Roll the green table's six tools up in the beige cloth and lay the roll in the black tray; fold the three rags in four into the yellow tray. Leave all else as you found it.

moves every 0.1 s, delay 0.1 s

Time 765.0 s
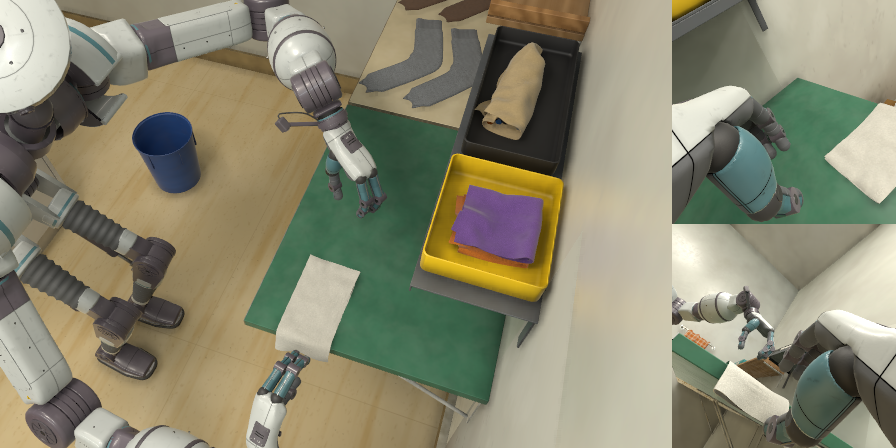C556 R477781350547529583513404527062t521517653i530599655m505599655e350805336 L507742432499599483427511568052t521478653i530406654m506406655e453719567

R500503508500501501500 L500488519498506496500t500504500i500496500m500496500
R500502507 L500489518499506496500t500501500i500499500m500499500
R500502506500500501500e496500498 L500490516499505497500t500504500i500496500m500496499
R501502505500500501500e497500498 L500492514499504497500t500501500i500499500m500499499
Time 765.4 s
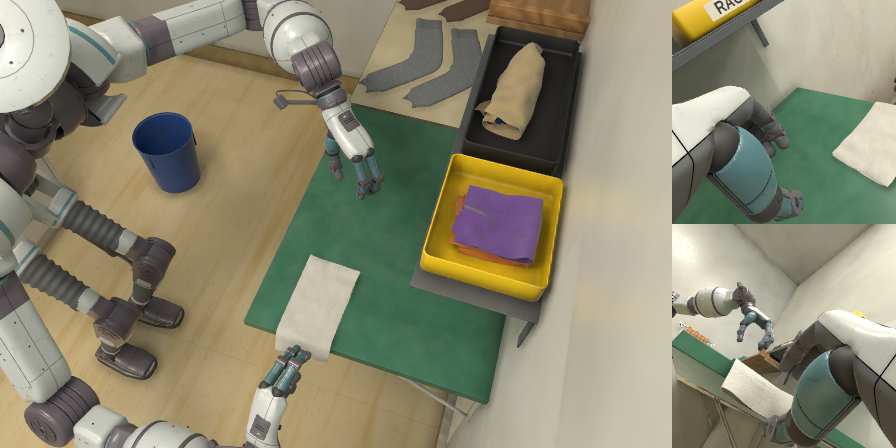C556 R477782353547530583514405527062t521517653i530599655m505599655e349806337 L507736440504598481434517573058t521481653i530403654m505403655e448718574

L500493512499504498500t500504500i500496500m500496500
R500501502 L499494510499503498500t500501500i500499500m500499500
L500496507499502499500t500504500i500496500m500496500
L500498504t500506500i500494500m500494500e496496505
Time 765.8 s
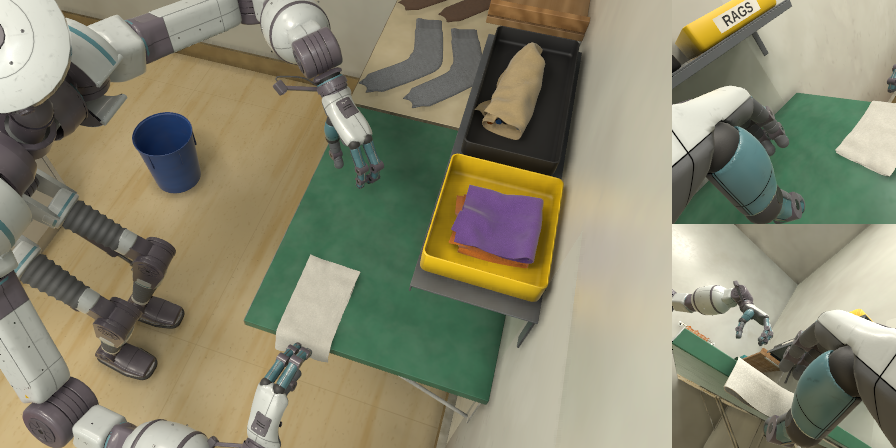C556 R477782354547531583515405527062t521517653i530599655m505599655e348807337 L507734445506598479439520576064t521484653i530400654m505400654e444717578

hold
R500500500
hold
hold
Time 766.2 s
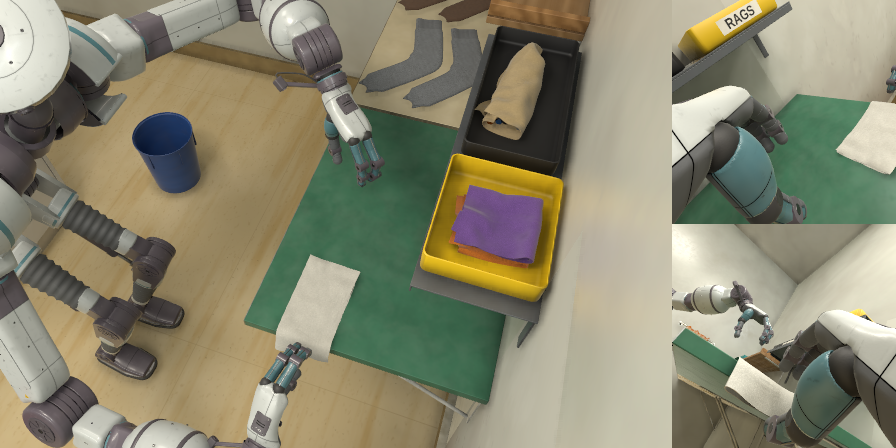C556 R477782354547530583515405527062t521517653i530599655m505599655e348806337 L507733445506598479439520577075t521489653i530394654m505394654e444716578

Rt500499500i500501500m500501500
R501500502t500496500i500503500m500503500
R502500504
R503500505
R503500505i500501500
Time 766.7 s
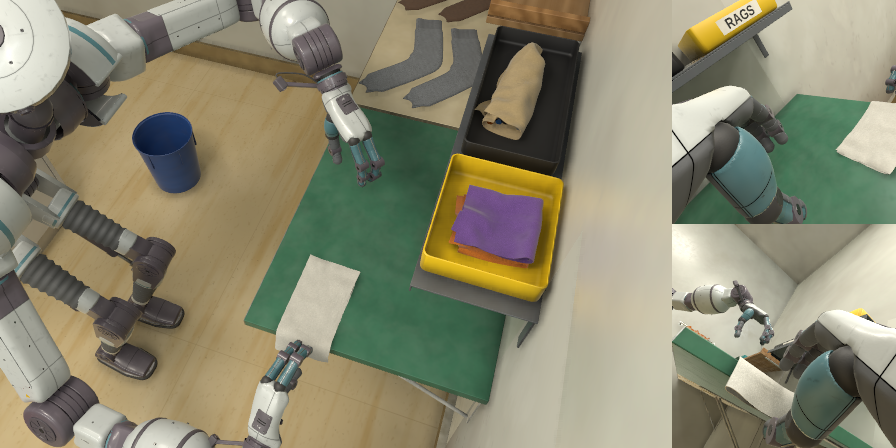C556 R477782356547530583515405527068t521514653i530602655m505602655e349807338 L507733445506598479439520577075t521490653i530394654m505394654e444716578

R502501506
R502501506
R502501505
R502501505
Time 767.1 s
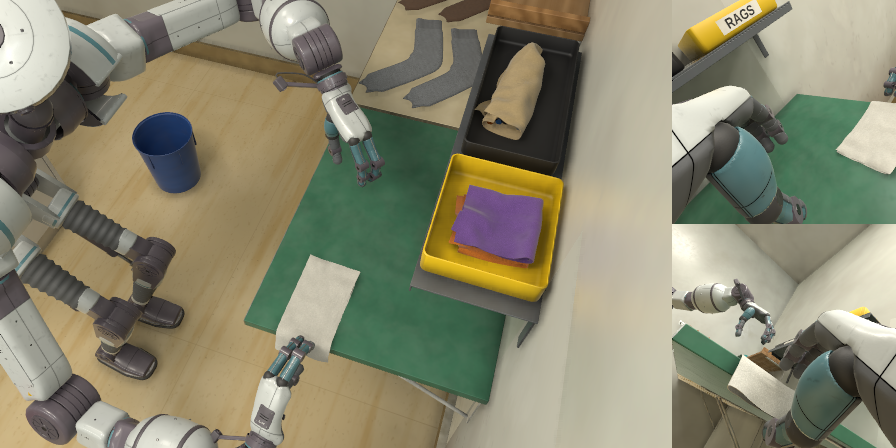C556 R478782358547530583515405527068t521513653i530602655m505602655e349807339 L507733445506598479439520577075t521490653i530394654m505394654e444716578

R502501505
R502501506
R502501506
R502501506
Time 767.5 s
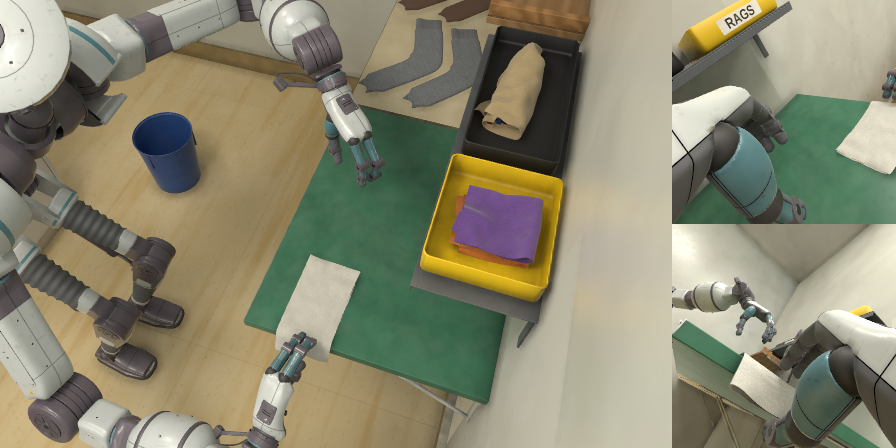C556 R479783360547531583515405527068t521513653i530602655m505602655e350808340 L507733445506598479439520577075t521490653i530394654m505394654e444716578

R502501505
R502501506
R502501506
R502500506
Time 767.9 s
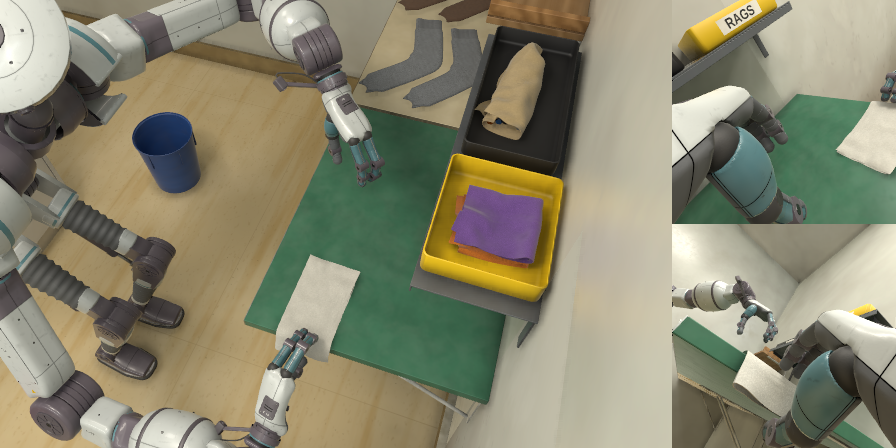C556 R480783363547530583515405527068t521513653i530602655m505602655e350808342 L507733445506598479439520577075t521490653i530394654m505394654e444716578

R502500505
R502500505
R502500506
R502500506
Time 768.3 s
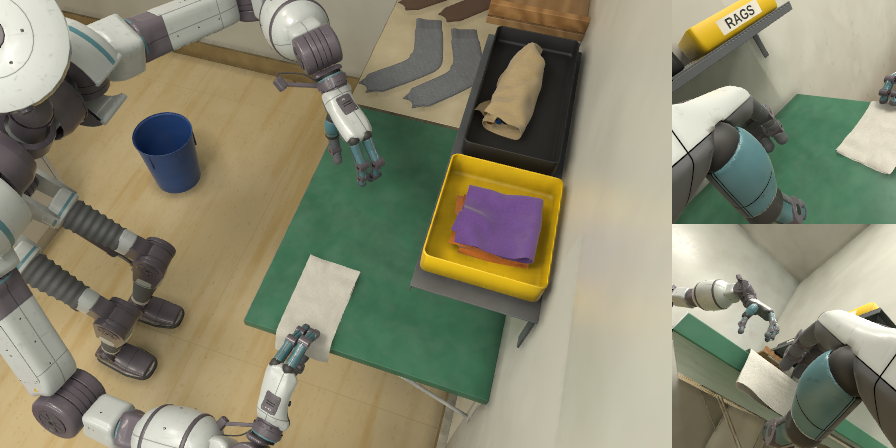C556 R481783365547530583515405527068t521513653i530602655m505602655e351809343 L507733445506598479439520577075t521490653i530394654m505394654e444716578

R502500506
R502499505
R502499505
R501499505
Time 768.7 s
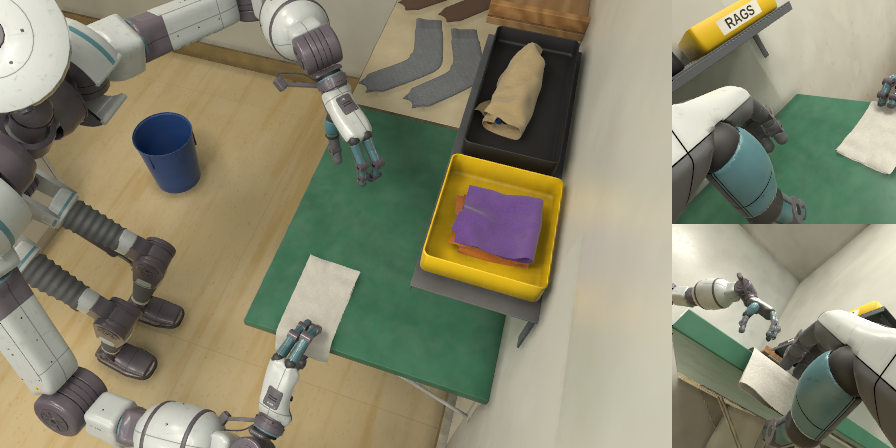C556 R482783367547531583515405527068t521513653i530602655m505602655e351809344 L507733445506598479439520577075t521490653i530394654m505394654e444716578

R501498505
R502497505
R502496504
R501496503
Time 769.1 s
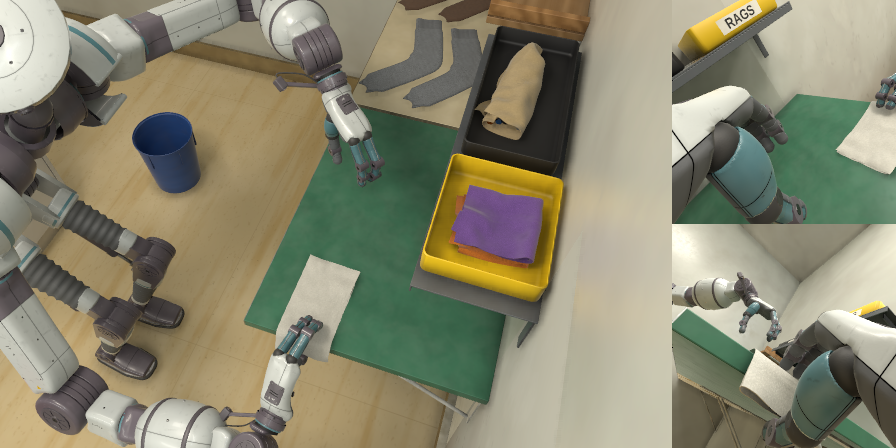C556 R482782369547531583515405527068t521513653i530602655m505602655e352809345 L507733445506598479439520577075t521490653i530394654m505394654e444716578

R500495501
R500494500e498498495
R500494499e498498494
R500494499e499499496
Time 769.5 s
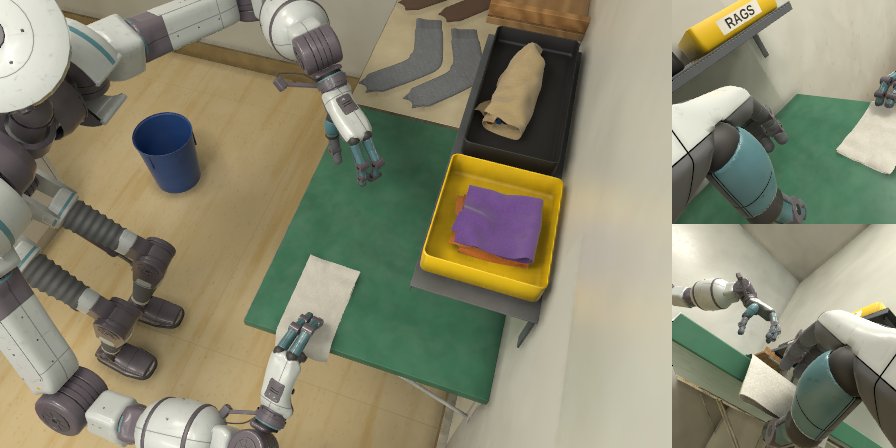C556 R482780369547531583515405527068t521513653i530602655m505602655e351809343 L507733445506598479439520577075t521490653i530394654m505394654e444716578

R499495498e500499498
R499495497e499499498
R499495496e499499498
R499496496
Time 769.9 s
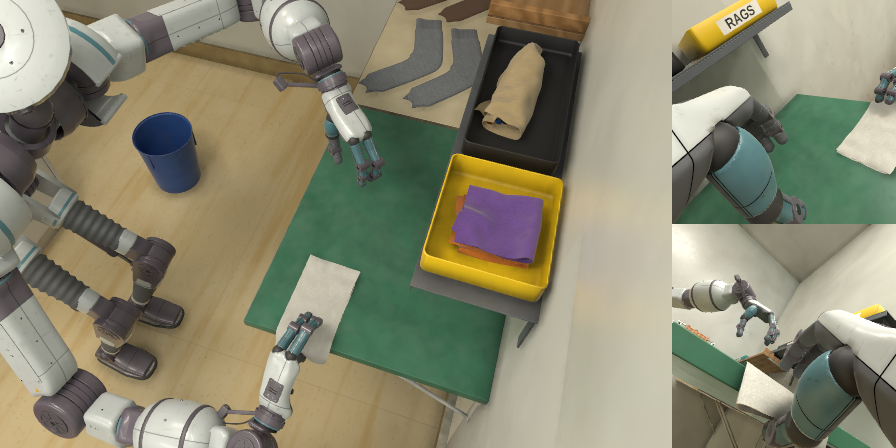C556 R482778368547531583515405527068t521513653i530602655m505602655e351808342 L507733445506598479439520577075t521490653i530394654m505394654e444716578

R498496496
R498497495
R498497495
R498497495
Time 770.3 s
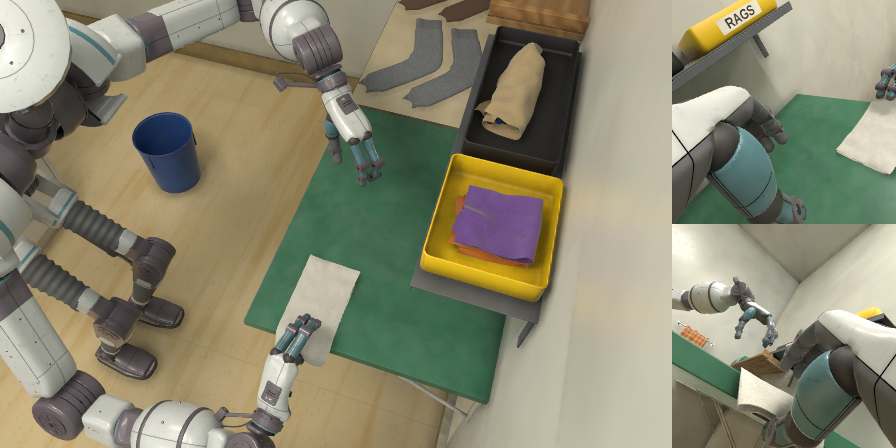C556 R481776366547531583515405527069t521513653i530602655m505602655e351808341 L507733445506598479439520577075t521490653i530394654m505394654e444716578

R499496496
R499496496
R499495497
R499495497
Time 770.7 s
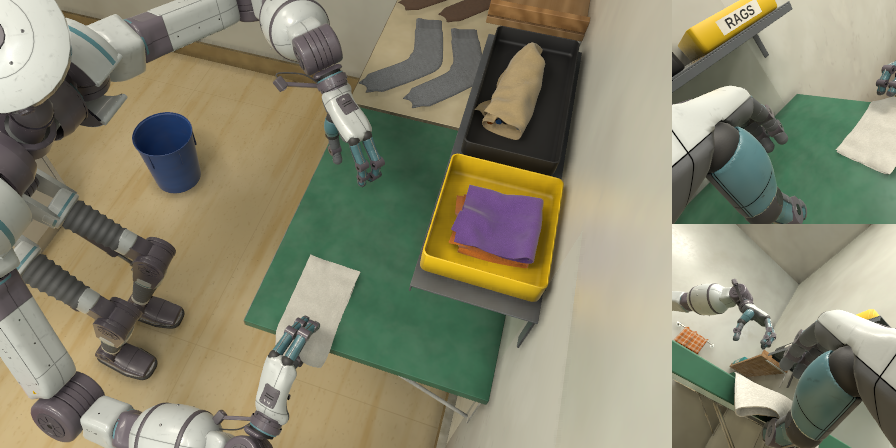C556 R481775365547531583515405527069t521513653i530602655m505602655e351807340 L507733445506598479439520577075t521490653i530394654m505394654e444716578

R499494498
R499494499
R500495499
R500496499
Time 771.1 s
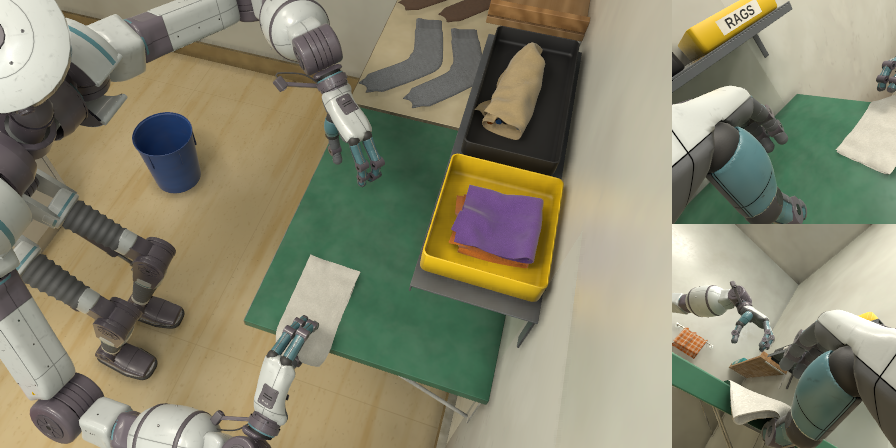C556 R480772364547531583515405527069t521513653i530602655m505602655e351807339 L507733445506598479439520577075t521490653i530394654m505394654e444716578

R500497499
R500498500
hold
hold
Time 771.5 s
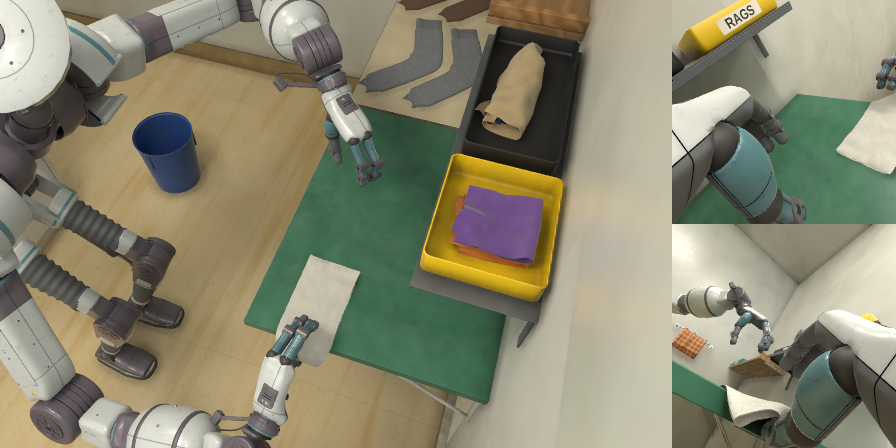C556 R481771364547531583515405527069t521513653i530602655m505602655e351807339 L507733445506598479439520577075t521490653i530394654m505394654e444716578

hold
Rt500501500i500499500m501499500
R500500499t500505500i500495500m501495500
R499500498
R499500498t500505500i500495500m500495500
R499501498t500504500i500495500m500494500
R499501498t500504500i500495500
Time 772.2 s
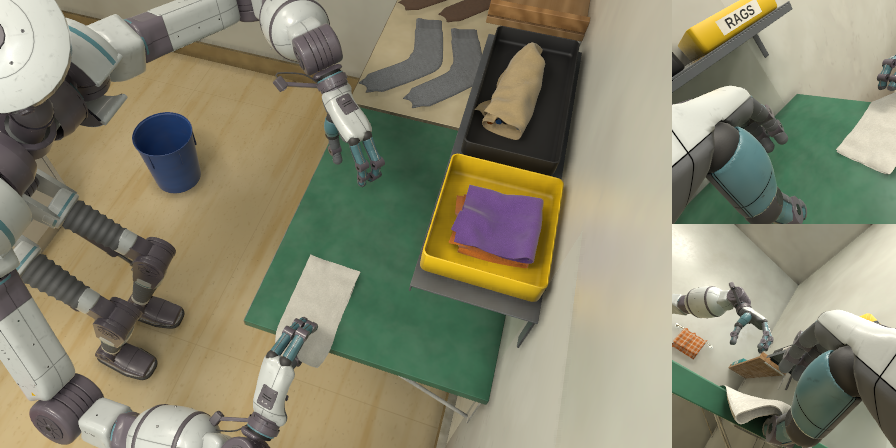C556 R480771363547530583515405527059t521518653i530597655m506597655e351807339 L507733445506598479439520577075t521490653i530394654m505394654e444716578

R499502498t500504500i500495500m500494500
Rt500504500i500495500m500494500
R499502499t500504500i500495500m500494500
R499502498t500504500i500495500m500494500
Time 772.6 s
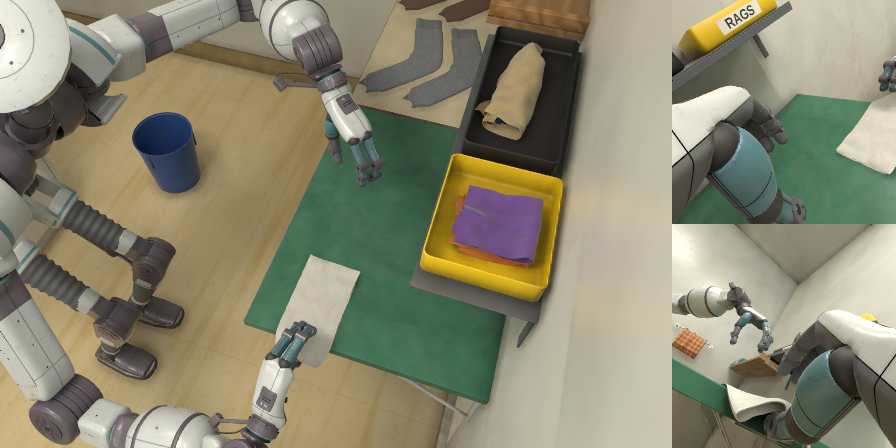C556 R480772363547530583515405527047t521522653i530591655m506589655e351807339 L507733445506598479439520577075t521490653i530394654m505394654e444716578

R499502498t500505500i500495500m500494500
R500501498t500505500i500495500m500494500
R500502498t500505500i500495500m500494500
R499502498t500505500i500495500m500494500
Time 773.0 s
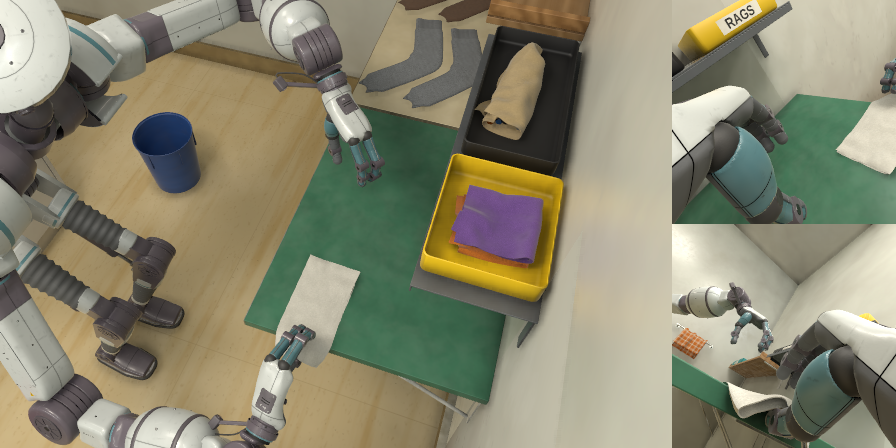C556 R480773362547530583515405527036t521527653i530584655m506582655e351807339 L507733445506598479439520577075t521490653i530394654m505394654e444716578

R499502499t500505500i500495500m500494500
R499502499t500505500i500495500m500494500
R500503499t500505500i500495500m500494500
R500503498t500506500i500495500m500494500
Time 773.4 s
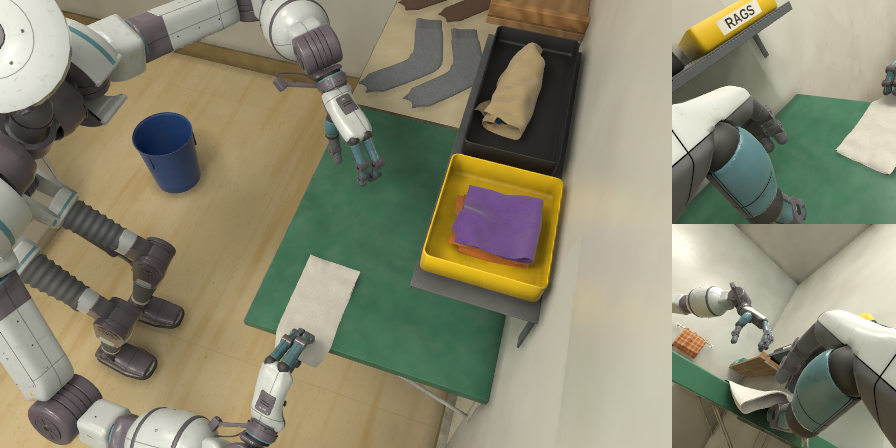C556 R479774361547530583515405527023t522533654i530578655m506575655e350807339 L507733445506598479439520577075t521490653i530394654m505394654e444716578

R499502498t500506500i500495500m500494500
R499502499t500506500i500495500m500494500
R499502499t500506500i500495500m500494500
R500503499t500506500i500494500m500494500
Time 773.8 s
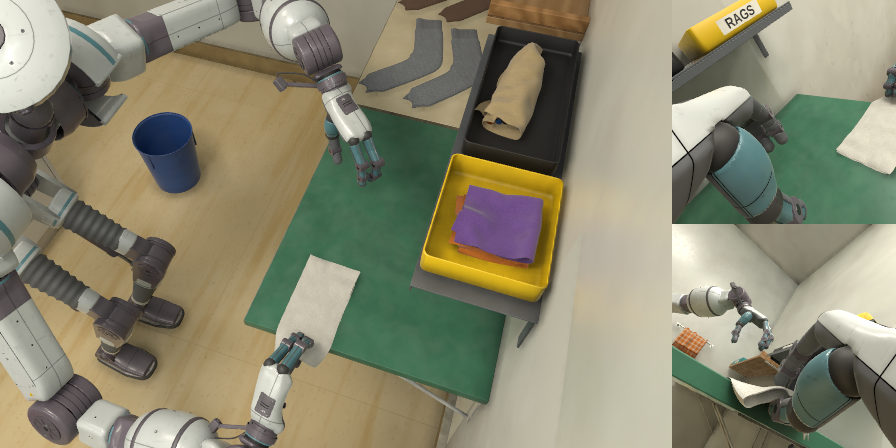C556 R479775361547530583515405527010t522540654i530573655m506568655e350807339 L507733445506598479439520577075t521490653i530394654m505394654e444716578

Rt500506500i500494500m500494500
R499502499t500506500i500494500
R499502499t499506499i500494499
Rt499506499i500494499m500498499
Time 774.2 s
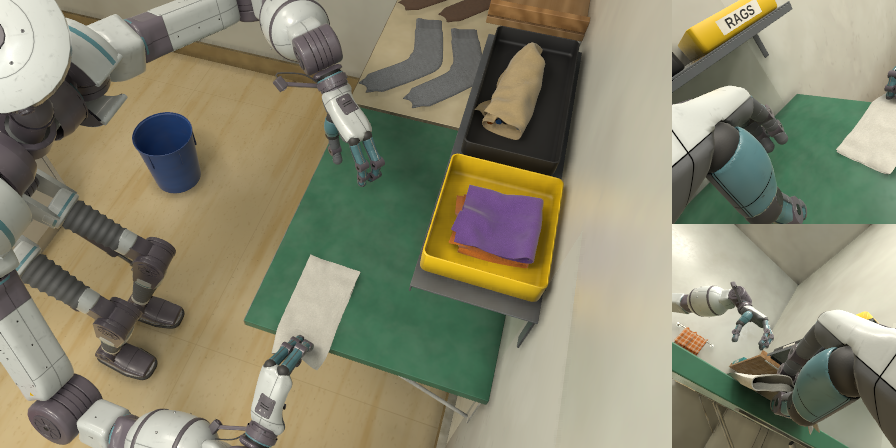C556 R479776360547530583515405527000t522545654i530566655m506562656e350807339 L507733445506598479439520577075t521490653i530394654m505394654e444716578

R500501500
Rt501512496i500493497m500495497
R500501500t502522492i499486494m500492495
Rt503529488i499482492m501490494
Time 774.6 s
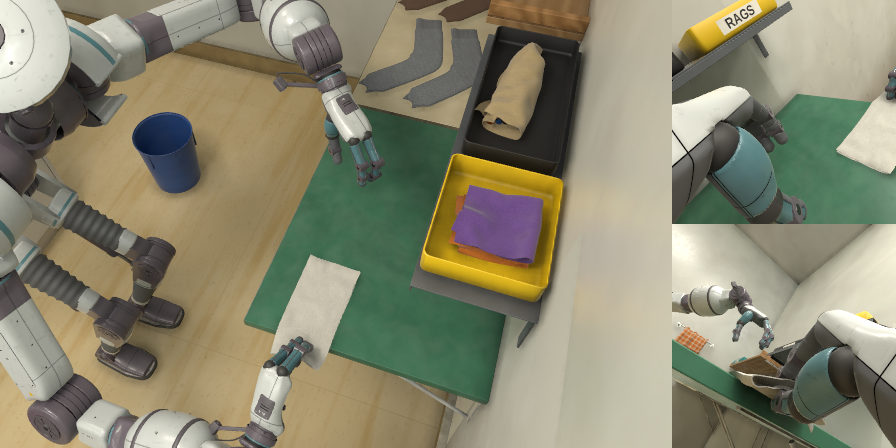C556 R479776360547530583515405527000t521546654i530565655m506562655e350807339 L507733445506598479439520577075t521490653i530394654m505394654e444716578

Rt503528489
hold
hold
hold
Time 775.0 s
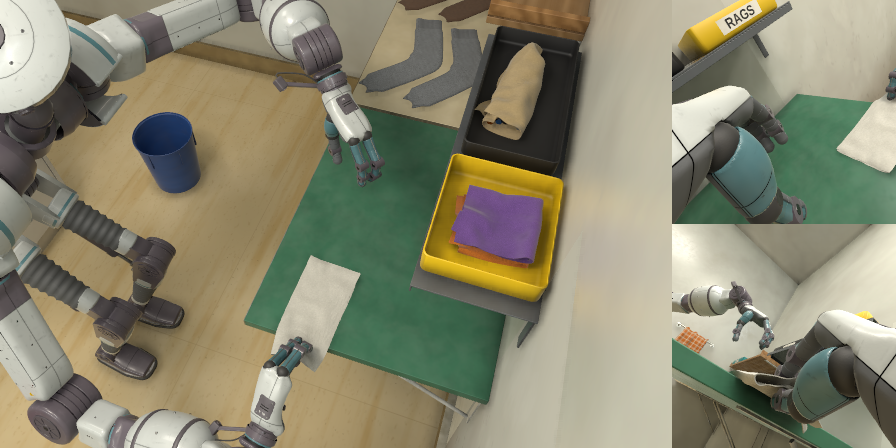C556 R479776360547530583515405527000t523548653i532564655m507561654e350807339 L507733445506598479439520577075t521490653i530394654m505394654e444716578

R500499500
R500497500499500501500
R500493501
R500490502499500501500
R501489502498500501500e500496493
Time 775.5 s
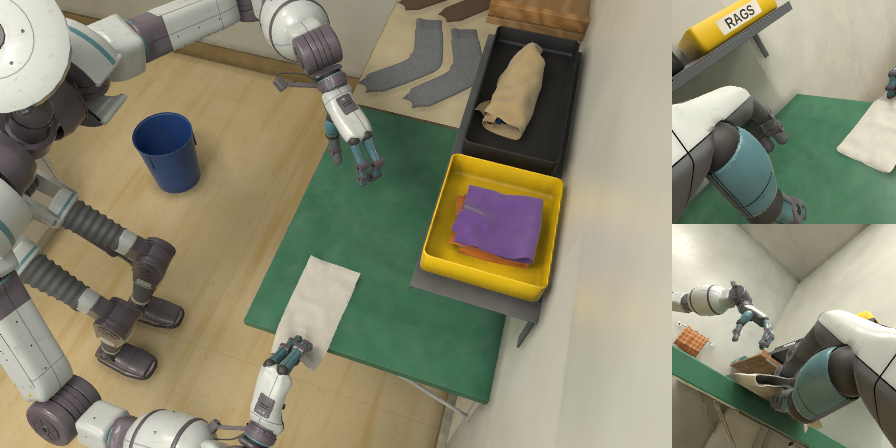C556 R479774361546532583516405528000t523548653i532564655m507561654e350807338 L507733445506598479439520577075t521490653i530394654m505394654e444716578

R502487502e500494491
R502486503498500501500e501494492
R501486504498500501500e501495493
R502484504497501502500
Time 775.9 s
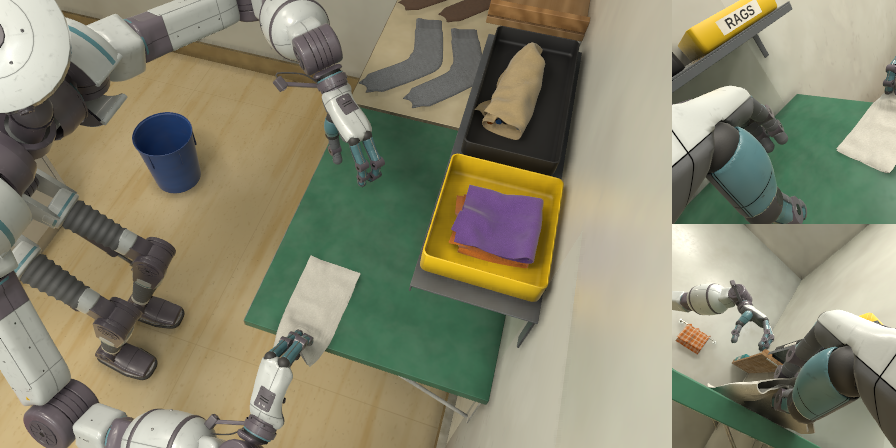C556 R479769362546535582517406531000t523548653i532564655m507561654e350804335 L507733445506598479439520577075t521490653i530394654m505394654e444716578

R502482506497501502500
R503480509496501502500
R504479511495502503500
R505477513494502503500
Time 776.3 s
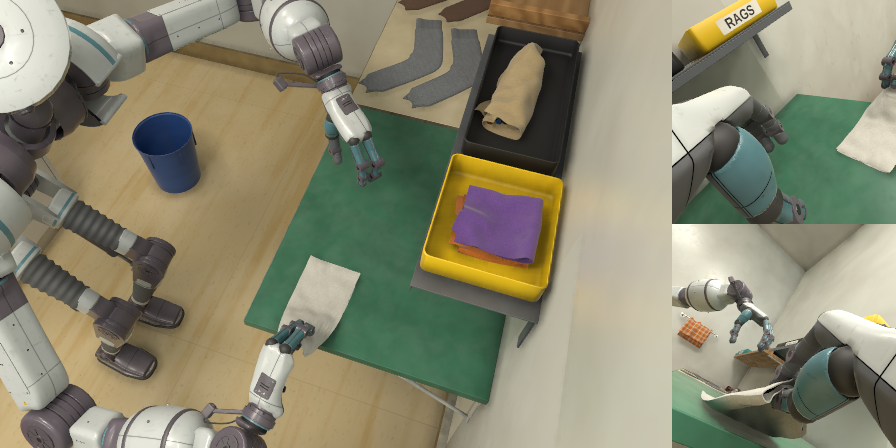C556 R481761365546542578521409536000t523548653i532564655m507561654e351801330 L507733445506598479439520577075t521490653i530394654m505394654e444716578

R505476514493502504500
R505475515493502504500
R505475514494503504500
R505476515494503504500e507482482
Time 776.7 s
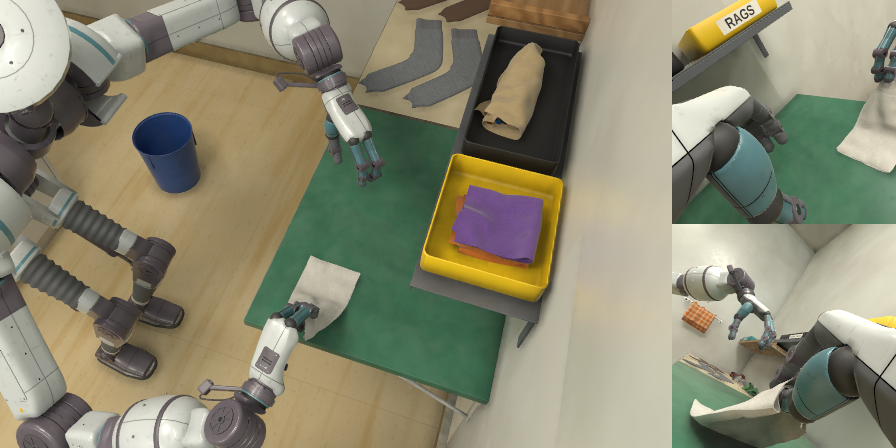C556 R483751371545552572528415544000t523548653i532564655m507561654e354795324 L507733445506598479439520577075t521490653i530394654m505394654e444716578

R506476515494503504500e509480481
R507476516494503504500
R507476517494504504500
R507476517493504504500
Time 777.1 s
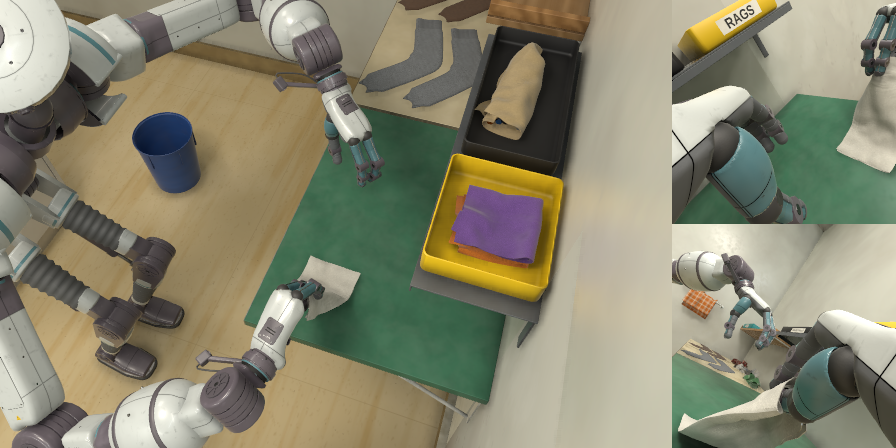C556 R486742377545561565535421550000t523548653i532564655m507561654e359786316 L507733445506598479439520577075t521490653i530394654m505394654e444716578

R507476516493504504500
R507475516494503504500
R508475514495502504500
R507474513495502503500
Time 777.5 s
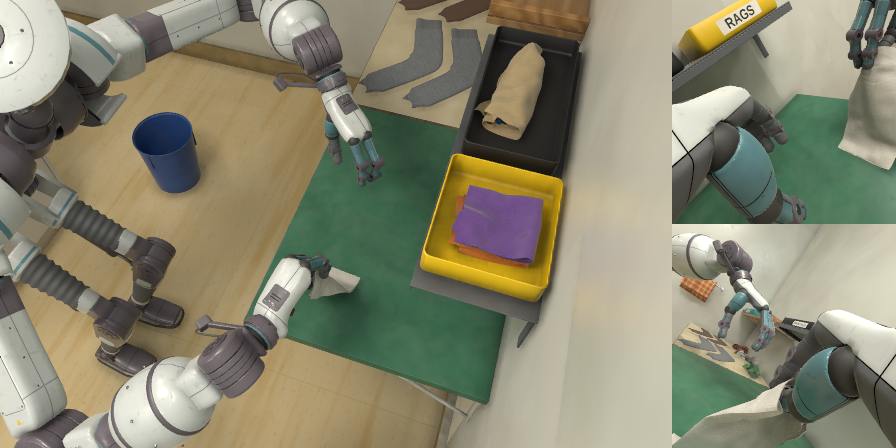C556 R489732384543570557542429556000t523548653i532564655m507561654e367776311 L507733445506598479439520577075t521490653i530394654m505394654e444716578

R506474511495501502500
R505473510496501502500
R505473510497501502500
R506473510496501502500
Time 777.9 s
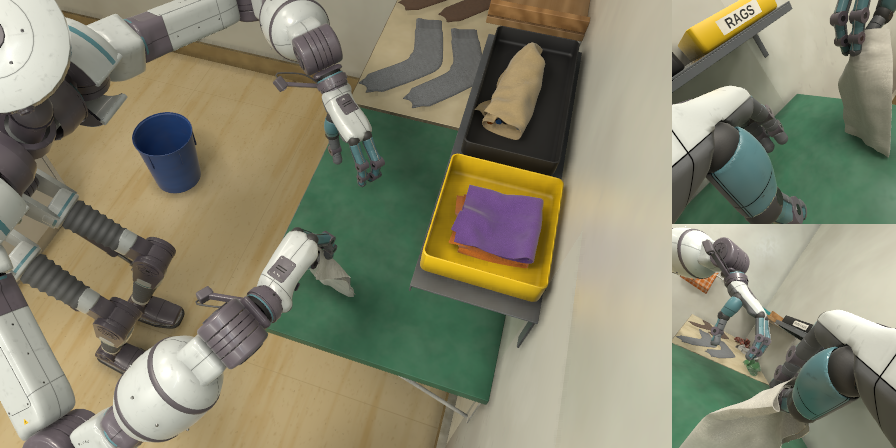C556 R491722388542575552546434559000t523548653i532564655m507561654e376767309 L507733445506598479439520577075t521490653i530394654m505394654e444716578

R506473509496501502500
R506472508496502502500e520472495
R504474508496502502500e518473496
R502483505497502501500
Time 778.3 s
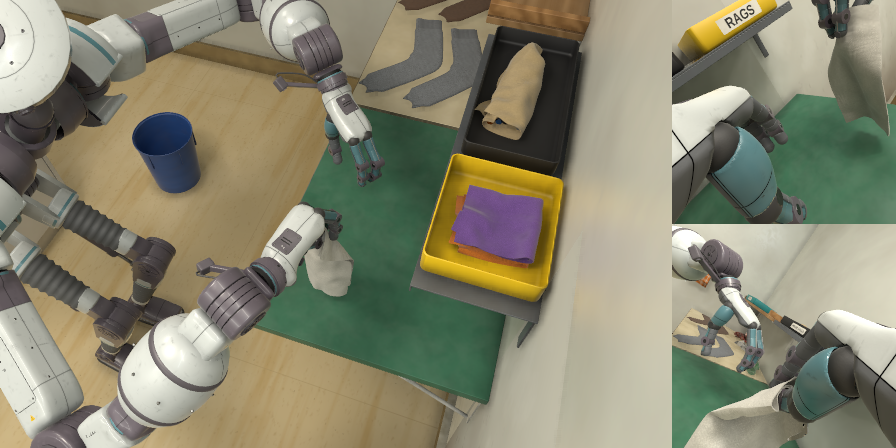C556 R494711391540579546549439562000t523548653i532564655m507561654e385756307 L507733445506598479439520577075t521490653i530394654m505394654e444716578

hold
hold
R500500499500500500500
hold
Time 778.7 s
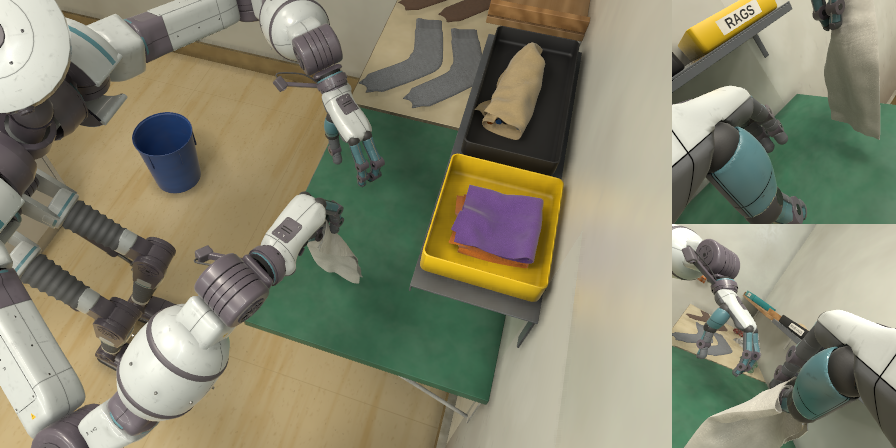C556 R494709391540580545550440562000t523548653i532564655m507561654e386754307 L507733445506598479439520577075t521490653i530394654m505394654e444716578

R501497501
R503488504498502502500
R505478507495504503500
R505472508494506503500
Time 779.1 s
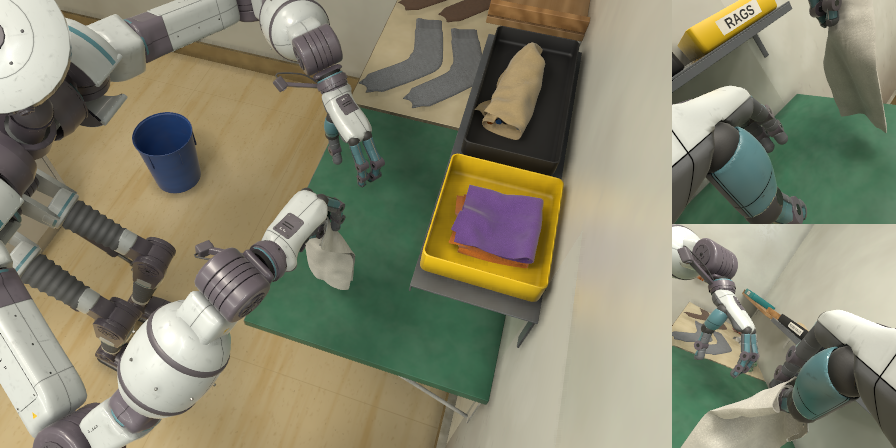C556 R495705393539582541553443563000t523548653i532564655m507561654e389749307 L507733445506598479439520577075t521490653i530394654m505394654e444716578

R505471508495507503500
R505471507496507503500
R506471506496508503500
R507472506495509504500
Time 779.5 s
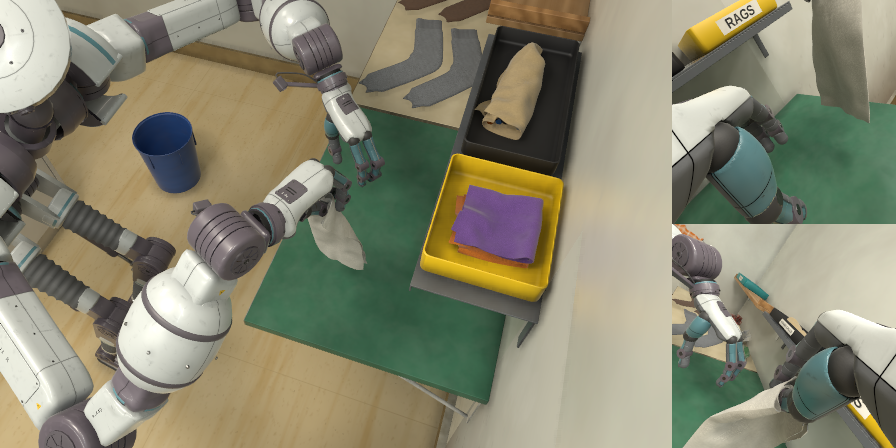C556 R497693395539586532562450560000t523548653i532564655m507561654e397737308 L507733445506598479439520577075t521490653i530394654m505394654e444716578

R507472507495510503500
R506472507496510502500
R506473506496511502500
R507474505497512502500
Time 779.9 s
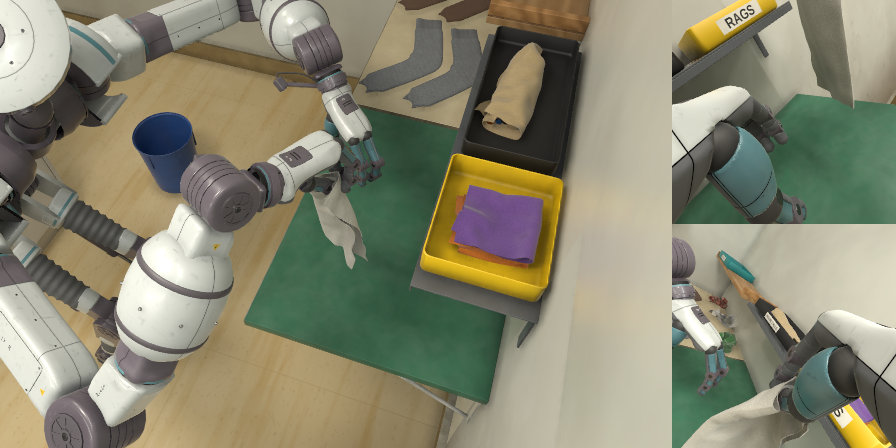C556 R500682397539590520572457554000t523549653i532565655m507561654e405723311 L507733445506598479439520577075t521490653i530394654m505394654e444716578

R507475504497513502500
R507476504498513502500
R507476504498513501500
R508478503497514501500
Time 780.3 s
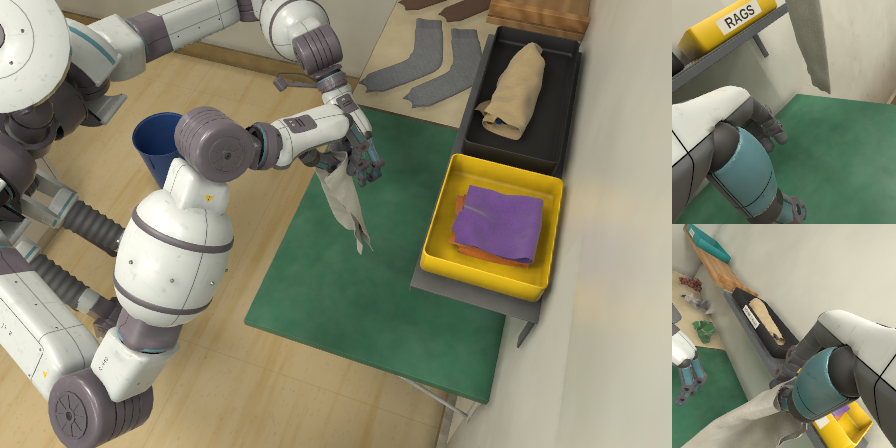C556 R503672398539592510582460540000t523549653i532565655m507561654e410710315 L507733445506598479439520577075t521490653i530394654m505394654e444716578

R508479502497514501500
R508480502498515500500e508469510
R508480502499515500500
R508481502499515499500
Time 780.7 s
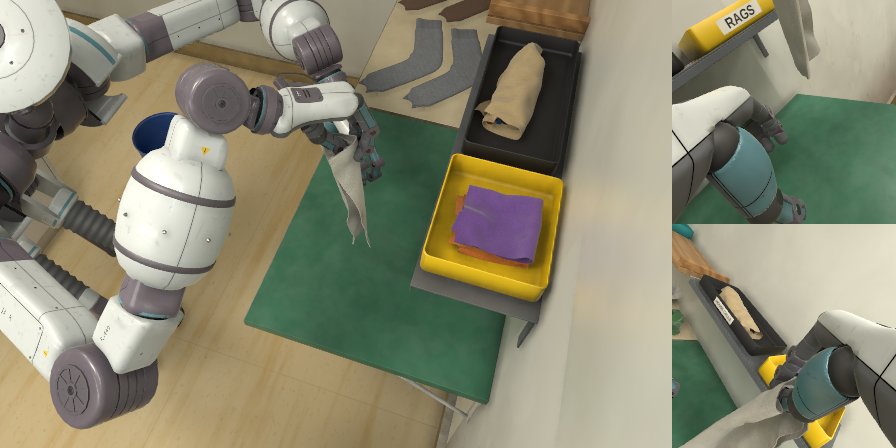C556 R507663399539592499590462523000t523549653i532565655m507561654e414698320 L507733445506598479439520577075t521490653i530394654m505394654e444716578

R509482501499515499500
R510484501499515499500
R511486500500515498500
R512488500500516497500
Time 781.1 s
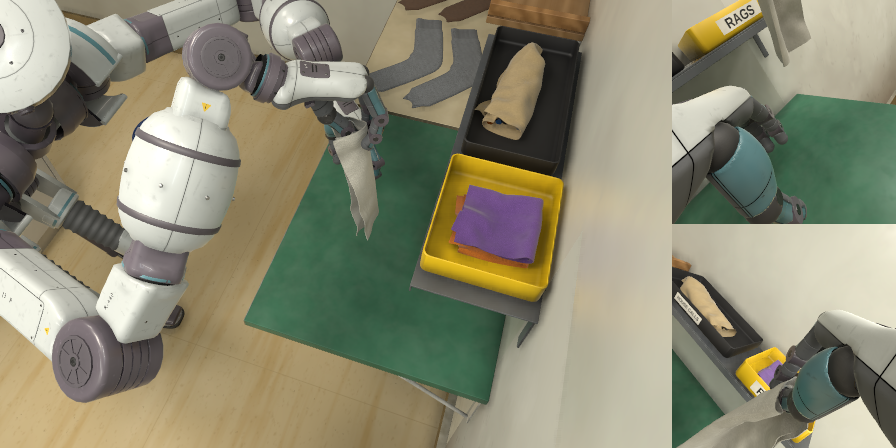C556 R511656398539592491592461503000t523549653i532565655m507561654e418689326 L507733445506598479439520577075t521490653i530394654m505394654e444716578

R512489498500517497500
R513490498500517497500
R514491498500517497500
R515493498500517497500
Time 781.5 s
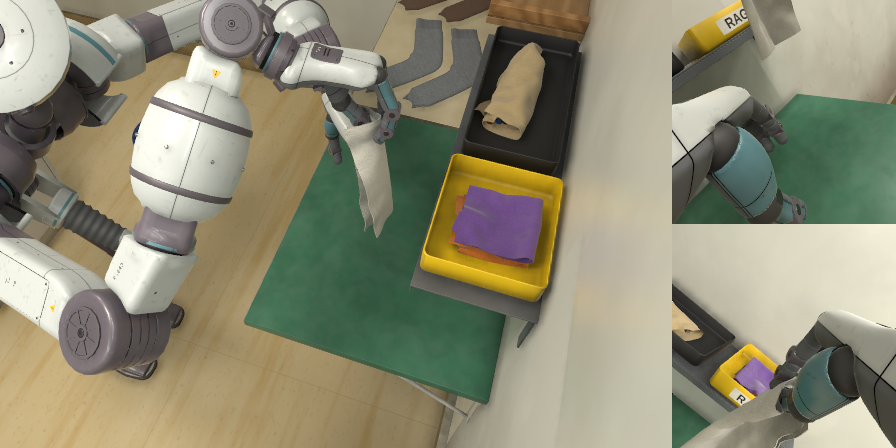C556 R516652397539590482589458481000t523549653i532565655m507560654e422682333 L507733445506598479439520577075t521490653i530394654m505394654e444716578

R514494498499515497500
R510496499499511498500e504489512
R506497498500507498500e501491506
hold
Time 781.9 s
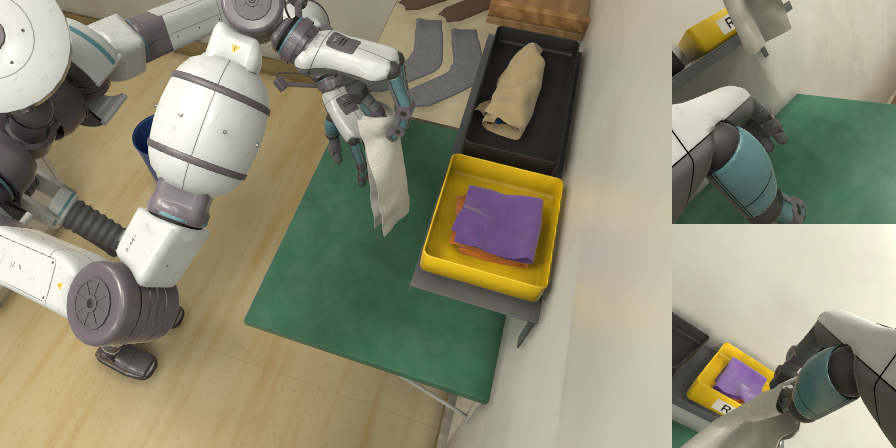C556 R520650396538589475583455466000t523549653i532565655m507560654e424677339 L507733445506598479439520577075t521490653i530394654m505394654e444716578

hold
R500500500499500500500
hold
hold
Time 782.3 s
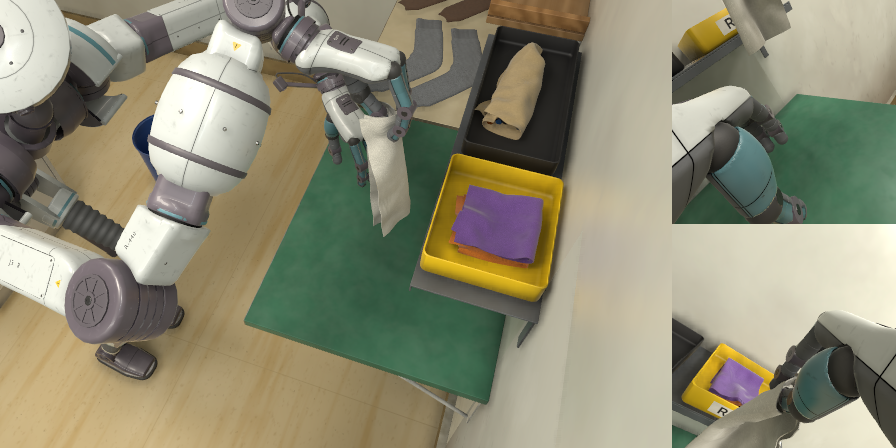C556 R521650396539589474582454466000t523549653i532565655m507560654e424677339 L507733445506598479439520577075t521490653i530394654m505394654e444716578

hold
R500500500
hold
hold
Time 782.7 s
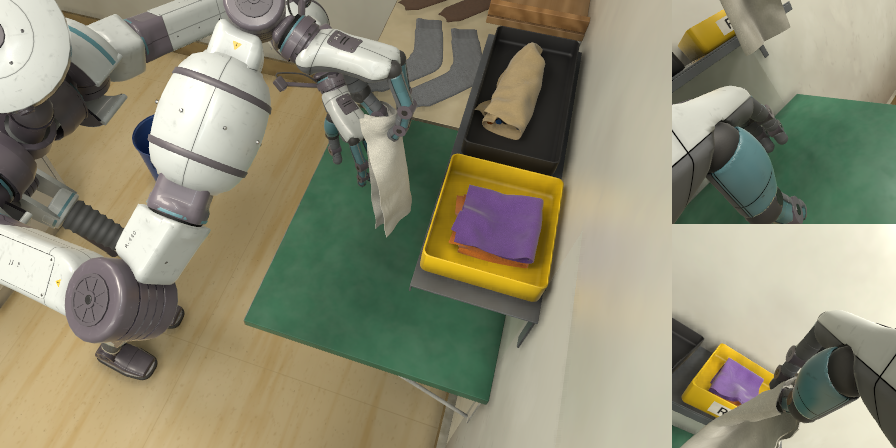C556 R521650396539589474582454466000t523549653i532565655m507560654e424677339 L507733445506598479439520577075t521490653i530394654m505394654e444716578

hold
hold
hold
hold
